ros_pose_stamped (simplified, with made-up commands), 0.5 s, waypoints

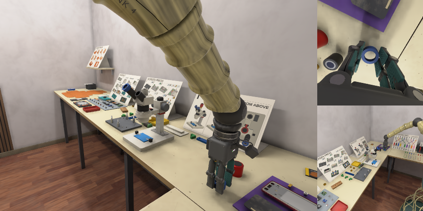R 741 -638 42, 0 0 -100, -100 4 0, 36. Base. Camera 299 -826 393, 66 70 -25, 73 -68 2
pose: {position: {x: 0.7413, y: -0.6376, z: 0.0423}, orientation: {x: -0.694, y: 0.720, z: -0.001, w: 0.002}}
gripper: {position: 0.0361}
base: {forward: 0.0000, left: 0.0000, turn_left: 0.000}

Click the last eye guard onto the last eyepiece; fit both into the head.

pose: {position: {x: 0.7937, y: -0.6136, z: 0.1024}, orientation: {x: -0.864, y: 0.504, z: -0.004, w: 0.001}}
gripper: {position: 0.0255}
